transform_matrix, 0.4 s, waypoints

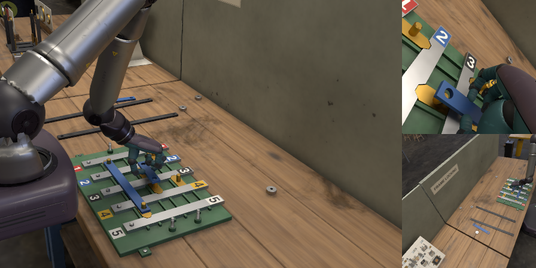R 412 187 44, 3 -18 -98, 99 -9 5, 10, tips 18 29 106, 21 63 108, 6 45 63, -10 43 56, -22 41 51. Base. Camera -35 -765 702, 48 75 -45, 86 -52 5
matrix: 0.096 0.995 0.034 0.412 0.980 -0.089 -0.177 0.187 -0.173 0.051 -0.984 0.044; gripper: 0.010; thumb: 0.018 0.029 0.106; index: 0.021 0.063 0.108; middle: 0.006 0.045 0.063; ring: -0.010 0.043 0.056; little: -0.022 0.041 0.051
base: 0.000 0.000 0.000

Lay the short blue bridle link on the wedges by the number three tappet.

matrix: 0.021 0.999 0.029 0.412 0.988 -0.016 -0.153 0.187 -0.152 0.032 -0.988 0.048; gripper: 0.000; thumb: 0.019 0.042 0.100; index: 0.021 0.045 0.097; middle: 0.006 0.044 0.063; little: -0.021 0.041 0.051
